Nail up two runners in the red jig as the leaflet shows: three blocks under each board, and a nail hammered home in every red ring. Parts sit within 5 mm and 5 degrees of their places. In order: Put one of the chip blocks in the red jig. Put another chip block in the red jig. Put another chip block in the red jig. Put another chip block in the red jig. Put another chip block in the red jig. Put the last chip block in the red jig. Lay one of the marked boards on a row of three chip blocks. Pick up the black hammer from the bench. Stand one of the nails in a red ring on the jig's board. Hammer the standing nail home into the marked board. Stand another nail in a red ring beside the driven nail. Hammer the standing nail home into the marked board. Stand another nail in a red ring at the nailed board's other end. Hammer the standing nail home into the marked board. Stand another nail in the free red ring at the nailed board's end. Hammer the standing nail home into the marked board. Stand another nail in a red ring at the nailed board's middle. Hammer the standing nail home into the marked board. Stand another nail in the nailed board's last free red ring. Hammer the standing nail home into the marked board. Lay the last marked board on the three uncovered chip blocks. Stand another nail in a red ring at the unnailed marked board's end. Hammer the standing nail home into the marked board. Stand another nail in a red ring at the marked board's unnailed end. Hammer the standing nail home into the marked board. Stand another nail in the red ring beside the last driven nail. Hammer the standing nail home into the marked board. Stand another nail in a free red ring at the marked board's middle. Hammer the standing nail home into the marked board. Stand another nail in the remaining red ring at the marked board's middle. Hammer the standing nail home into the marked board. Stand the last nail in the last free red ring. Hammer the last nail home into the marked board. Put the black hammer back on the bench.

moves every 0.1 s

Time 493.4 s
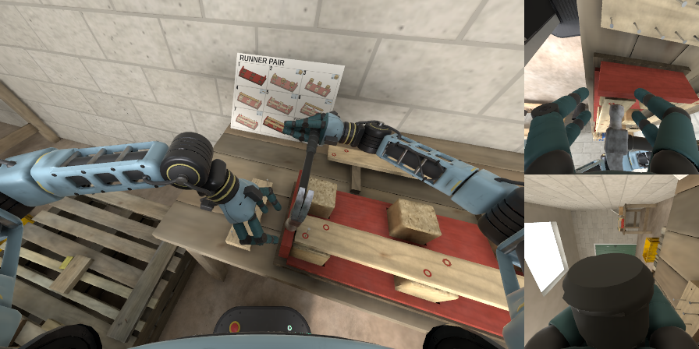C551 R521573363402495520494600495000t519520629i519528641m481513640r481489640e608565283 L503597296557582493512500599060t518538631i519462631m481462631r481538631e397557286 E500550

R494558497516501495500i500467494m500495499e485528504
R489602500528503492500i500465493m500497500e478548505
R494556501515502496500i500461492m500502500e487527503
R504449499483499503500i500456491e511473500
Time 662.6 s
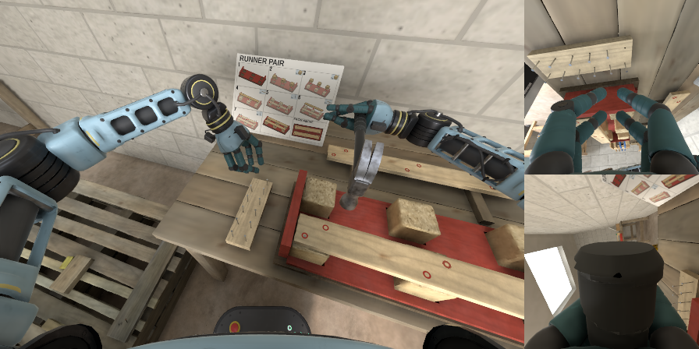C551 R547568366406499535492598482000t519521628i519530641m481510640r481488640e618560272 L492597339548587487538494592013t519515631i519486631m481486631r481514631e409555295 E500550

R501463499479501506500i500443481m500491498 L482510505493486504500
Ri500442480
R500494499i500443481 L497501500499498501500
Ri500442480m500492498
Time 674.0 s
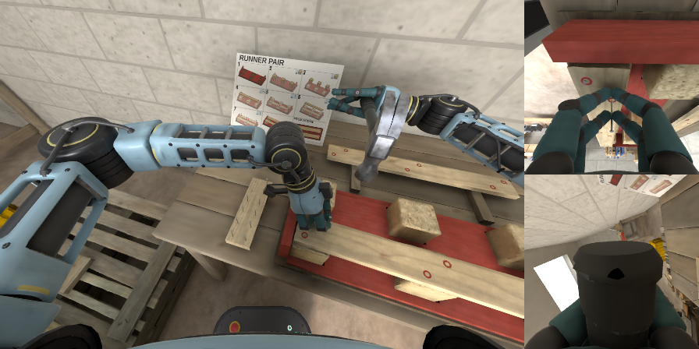C551 R548561366407500536488595470000t519521628i519530641m481509639r481488640e618556271 L533601300543589486529501596000t519506631i519492631m481492631r481508631e433552302 E500550

Ri500443481
Ri500442480m500492498
R500499498i500443481m500489497
R502500495i500442480
R502530495505500496500i500443481m500490497e499508500
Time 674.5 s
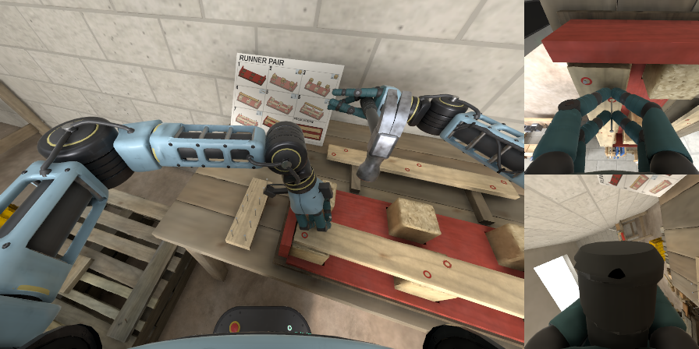C551 R548561365407500536488595470000t519521628i519530641m481510640r481488640e619556271 L533601300543589486529501596000t519506631i519492631m481492631r481508631e433552302 E500550

R498591497525501488500i500442480e490533509
R496608499530501486500i500443481m500493498e485542512
R498534499507500496500i500442480m500496499e495513505
R501446498480500507500i500443481e507477496
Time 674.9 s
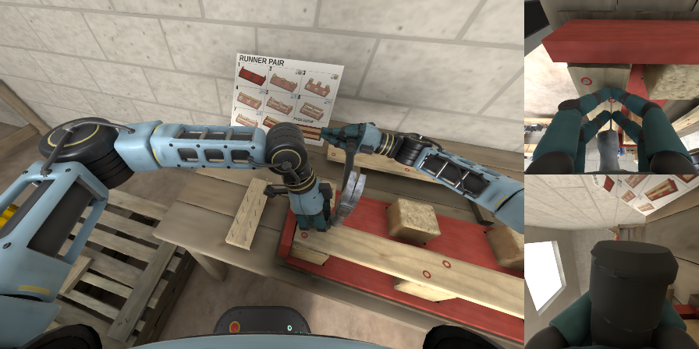C551 R548587365407500536498600496000t519521628i519530641m481504638r481488640e615566273 L533601300543589486529501596000t519506631i519492631m481491631r481508631e432552302 E500550

R502410495471499510500i500442480m500499500e511462494
R501428494475500508500i500443481e507471496
R501462496484499504500i500442480e502484500 L498499498
Ri500443481e499495503
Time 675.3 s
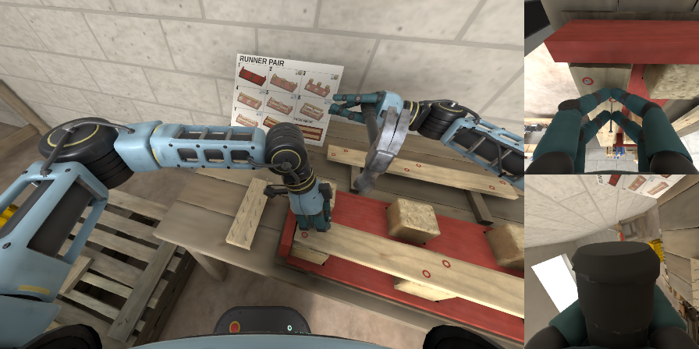C551 R549562365407500536489595471000t519521628i519530641m481509639r481488640e619556271 L533601301543589486529501596000t519506631i519492631m481492631r481508631e433552303 E500550

Ri500442480m500493499
R498498499i500443481
Ri500443480m500493499
Ri500443481
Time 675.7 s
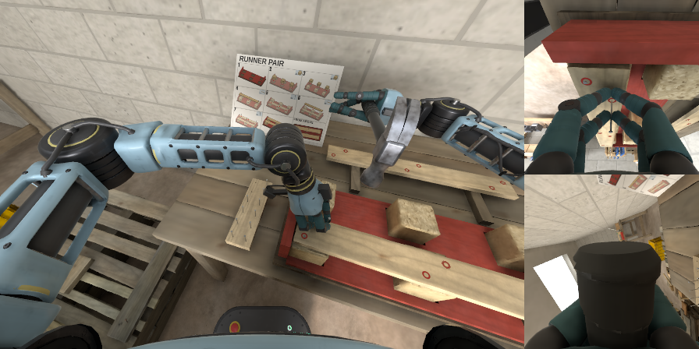C551 R549562365406500535489595470000t519521628i519530641m481513640r481488640e619556270 L533602300543589486529501596000t519506631i519492631m481492631r481508631e432552302 E500550

Ri500443480 L500499499
Rm500489498 L500500500
hold
hold
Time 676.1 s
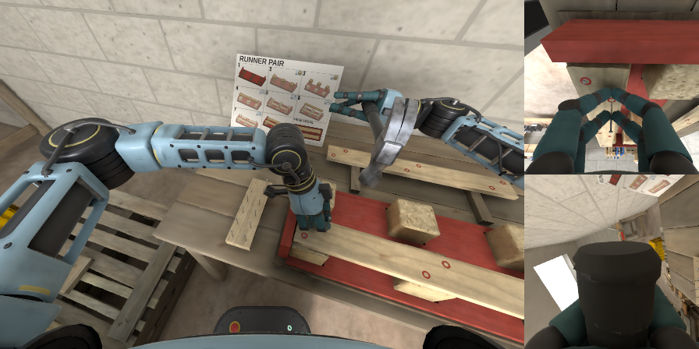C551 R549562365406500535489595470000t519521628i519530641m481514640r481488640e619556270 L533602301543589486529501596000t519506631i519492631m481492631r481508631e433552302 E500550

hold
Rm500488497
L499500499
hold
Rm500491498
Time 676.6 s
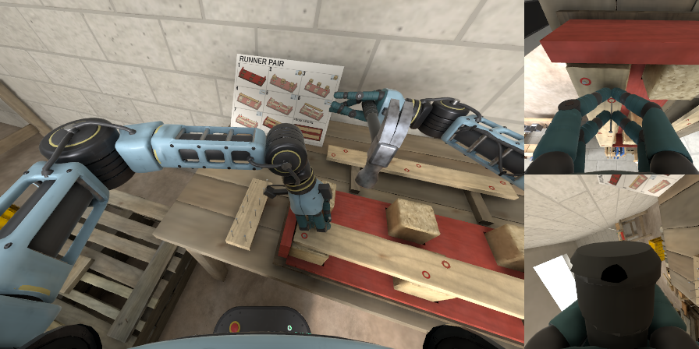C551 R549562365406500535489595470000t519521628i519530641m481510639r481488640e619556270 L533602301543589486529501596000t519506631i519492631m481492631r481508631e433552302 E500550

Rm500491498
hold
Rm500492498
hold
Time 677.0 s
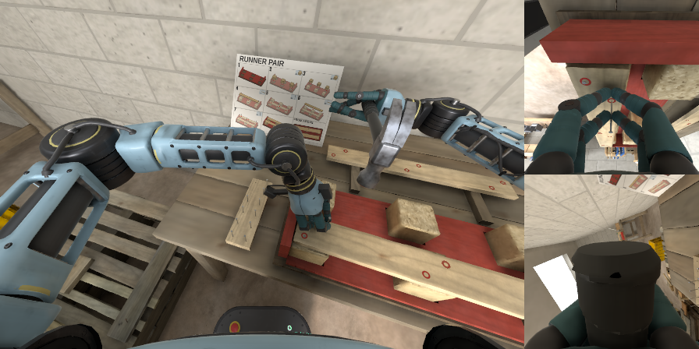C551 R549562365406500535489595470000t519521628i519530641m481510639r481488640e619556271 L533602301543589486529501596000t519506631i519492631m481492631r481508631e433552302 E500550

hold
hold
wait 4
R497499499
R494511499499501499500
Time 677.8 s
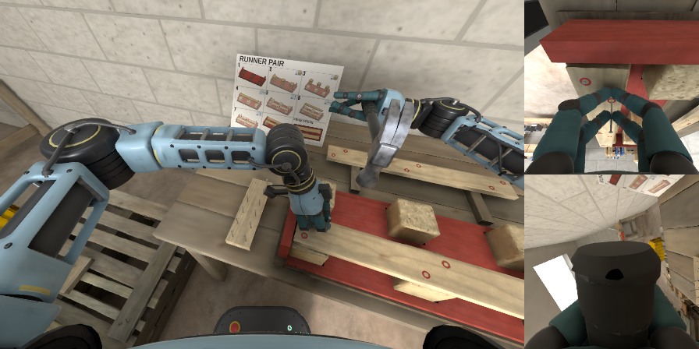C551 R549562365406500535489595470000t519521628i519530641m481509639r481488640e619556271 L533602301543589486529501596000t519506631i519492631m481492631r481508631e433552302 E500550

R491566501517501492500e492525507
R490617501533502485500e482548515
R495571500518501491500e490527508 L499500499
R501476498489501503500e504489498
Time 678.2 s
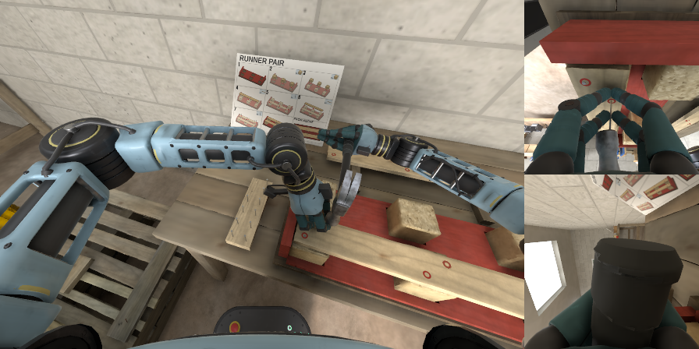C551 R547587365407499536497600495000t519521628i519530641m481505638r481488640e615567273 L533602300543589486529501596000t519506631i519492631m481491632r481507630e433552302 E500550

R504415495472500509500m500497500e513463492
R502417494473500509500m500497500e510467493
R501450496480499506500i500458490m500494499e504479497
R500478499i500456489e500491502
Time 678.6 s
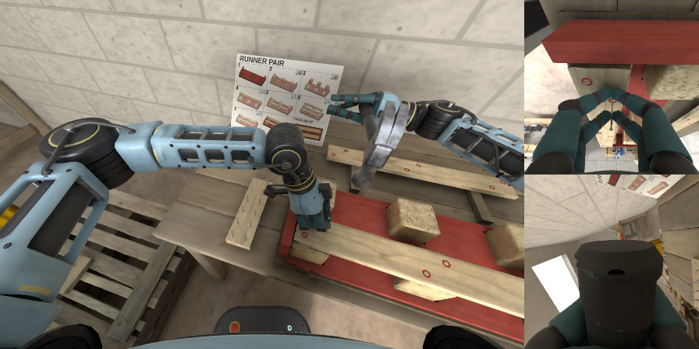C551 R548563365407500536489595470000t519521628i519531641m481513640r481488640e619557271 L533602301543589486529501596000t519506631i519492631m481492631r481508631e433552303 E500550

R500493500i500454488m500492498e499497502
Rt500533464i500451487e499499502
Ri500449486
R498505498499501499500i500447485
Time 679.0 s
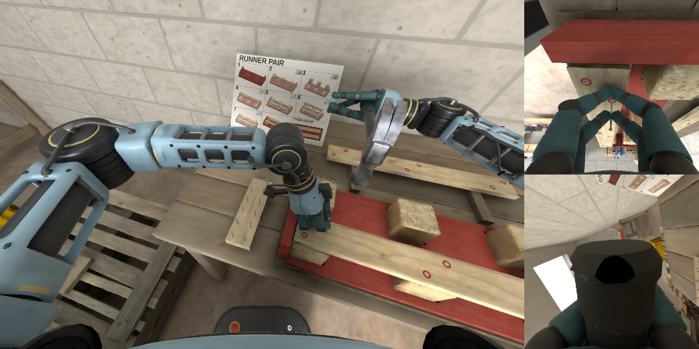C551 R548562365407500535489595470000t519522628i519531641m481511640r481488640e619556271 L533602301543589486529501596000t519506631i519492631m481491631r481508631e433552303 E500550

R496558500515501492500i500444483
R494616502533502485500e482548515
R496580500521501490500i500443482e489531508
R500486498492500502500e502493499
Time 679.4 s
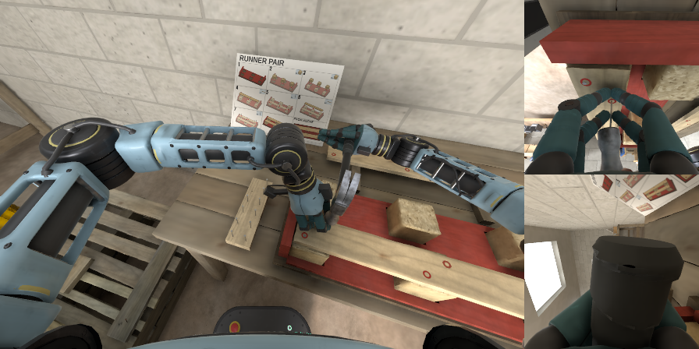C551 R547588366407500537498600496000t519522628i519531641m481507639r481488640e615567273 L533602300543589486529501596000t519506631i519492631m481490632r481508631e433552302 E500550

R502418495473500510500i500442481e513464491
R502414493473500510500e511465492
R501446495480500507500i500460492m500493499e505478497
Ri500459491m500494499e501490500
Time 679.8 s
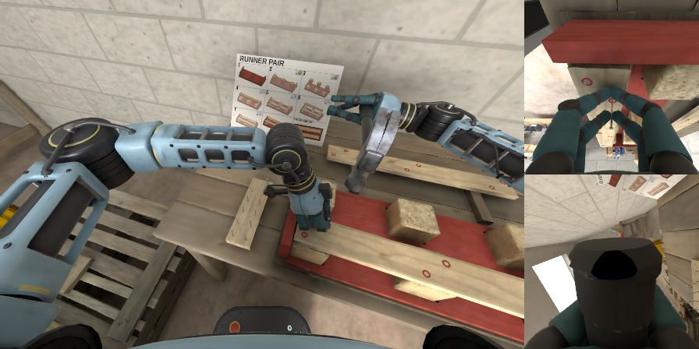C551 R548563365407500536489595471000t519522628i519531641m481512640r481488640e619557271 L533602301543589486529501596000t519506631i519492631m481492631r481508631e433552303 E500550

R500492500i500456490
Ri500453489
Ri500450487
Ri500449486
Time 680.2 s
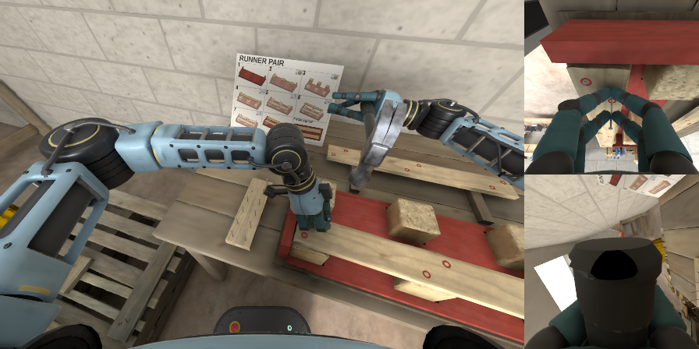C551 R548562365407499536488595471000t519522628i519532641m481513640r481488640e619556270 L533602301543589486529501596000t519506631i519492631m481491631r481508631e433552303 E500550

Ri500446484m499491498 Lt500501500i500501499m500501499r500501500
Ri500445483 Lt500504500i500497499m500498499r500503500
Ri500442481m499490498 Lt500507500i500494500m500495500r500506500
Lt500507500m500495500
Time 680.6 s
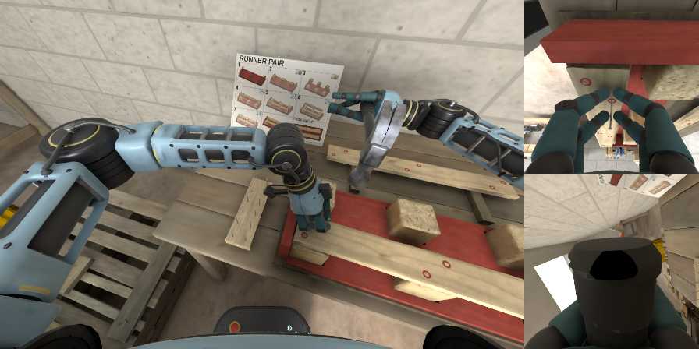C551 R548562365407499536488595471000t519522628i519531641m481512640r481488640e619556270 L533602301543589486529501596006t519511631i519489631m481489631r481511631e433552302 E500550

Ri500442480m499490498 Lt500504500
Ri500442481 L498499499t500504500i500496500m500496500r500504500
Ri500442480 L490497501500500499500t500514500i500485500m500485500r500515500
Rm499488497 L478494505500500498500t500524500i500476500m500476500r500524500
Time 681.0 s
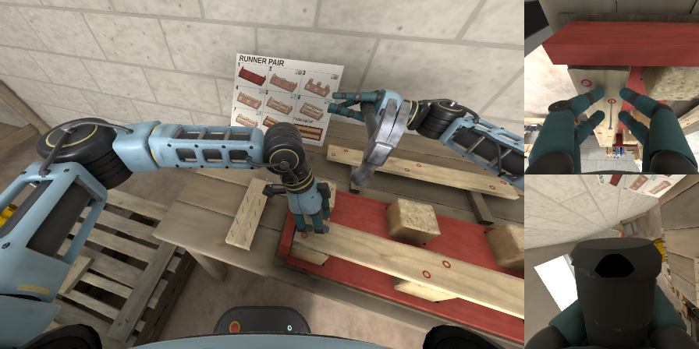C551 R548562365407499536488595471000t519522628i519531641m481513640r481488640e619556270 L531601301544589486529501596027t519522631i519479631m481479631r481521631e432552302 E500550

R498501499497500499500 L462489510499500493500
R497505499498500498500 L451484514497500487500
R495513500502500496500 L459486511497500488500
R494520500505499494500 L476492506
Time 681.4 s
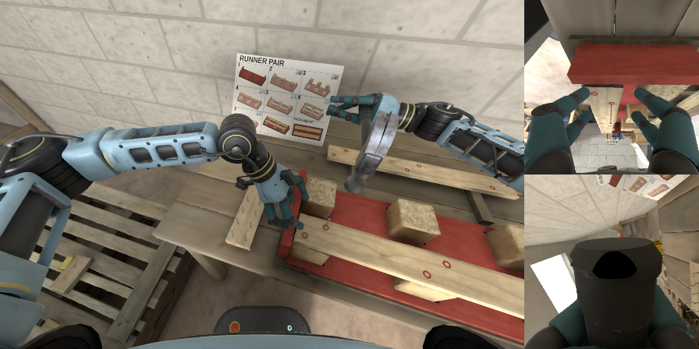C551 R548565365407500536491597476000t519522628i519530641m481508639r481488640e619557271 L518597305554582484528500596059t519538631i519463631m481463631r481537631e415555297 E500550

R495526501508499492500
R497530501509500491500m499493498
R497523501506500493500 L500499499500500500500
hold
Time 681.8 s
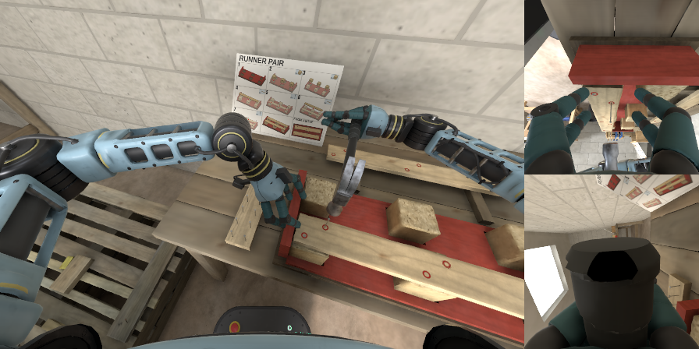C551 R547575366407504536500600490000t519522628i519530641m481509639r481488640e617560272 L517596305555582484529500596059t519538631i519462631m481462631r481538631e412556296 E500550

Ri500455489m499492498
Ri500462493m499491498
Ri500460492
R499496498494500501500i500457491
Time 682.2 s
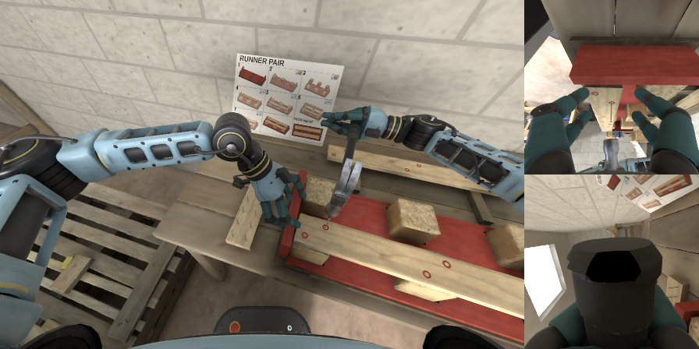C551 R547575366407504536500600490000t519523627i519532641m481509639r481488640e617561273 L517596305555582484529500596059t519538631i519462631m481462631r481538631e412556296 E500550

R497464495489500506500i500453490m499492498e503488498 L499500499
R494430491484500513500i500452489e506478495
R491475497499500506500i500465495e499497503
R489567507524502493500i500471497e484534516
